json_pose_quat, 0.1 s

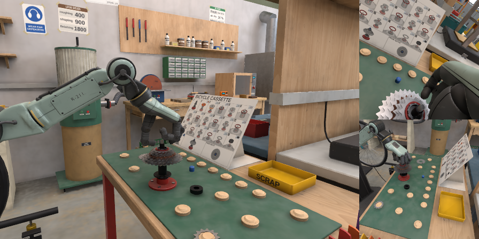R 597 58 132, -1 9 -100, 100 9 0, 26, tips 22 25 129, 22 87 130, 8 53 90, -13 49 80. Base. Camera 456 -625 340, 27 95 -18, 96 -28 0
{"arm": {"position": [0.597, 0.058, 0.132], "rotation": [0.032, -0.674, -0.738, -0.029], "gripper": 0.026, "thumb": [0.022, 0.025, 0.129], "index": [0.022, 0.087, 0.130], "middle": [0.008, 0.053, 0.090], "ring": [-0.013, 0.049, 0.080]}, "base": [0.000, 0.000, 0.000]}

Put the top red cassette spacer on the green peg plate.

{"arm": {"position": [0.597, 0.058, 0.126], "thumb": [0.022, 0.024, 0.129], "index": [0.022, 0.087, 0.131], "ring": [-0.013, 0.049, 0.081]}}
